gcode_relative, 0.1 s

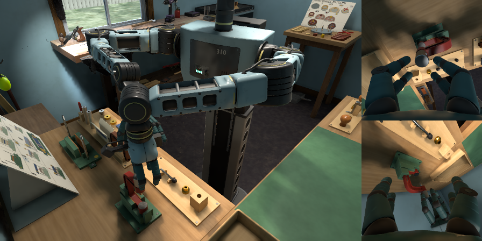R 478 -36 193, 37 52 -77, -44 83 35, 112, tips 19 -66 131, 19 66 131, -19 66 131, -19 -66 131. L 562 54 184, -1 0 -100, -55 -83 0, 42, tips 19 30 131, 19 -29 131, -19 -28 131, -19 27 131. Base. Camera 858 373 657, -67 -47 -57, -57 82 0

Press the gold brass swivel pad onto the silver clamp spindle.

T2 G91 G1 X-1.5 Y1.1 Z4.2 A0.0 B0.0 C0.0 S42.9
